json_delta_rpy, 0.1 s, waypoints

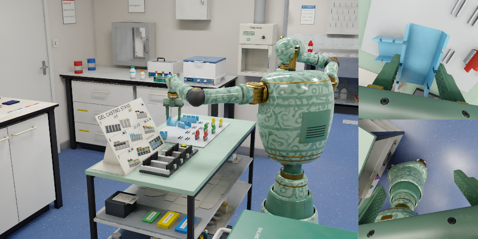R 409 -215 237, 0 0 -100, 0 -100 0, 110. L 378 561 126, 1 0 -100, -56 -83 -1, 56. Base. Camera -1635 1361 741, 89 -37 -28, -38 -92 0

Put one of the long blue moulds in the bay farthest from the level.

{"right": {"position": {"x": 0.5, "y": -0.4, "z": 0.0}, "rotation": {"roll": 0.0, "pitch": -0.1, "yaw": 0.0}}, "left": {"position": {"x": -81.9, "y": 10.8, "z": -0.7}, "rotation": {"roll": -0.3, "pitch": 0.6, "yaw": 12.1}, "grip": 0.47}, "base": {"forward": 0.1, "left": -0.1, "turn_left": 0.0}}
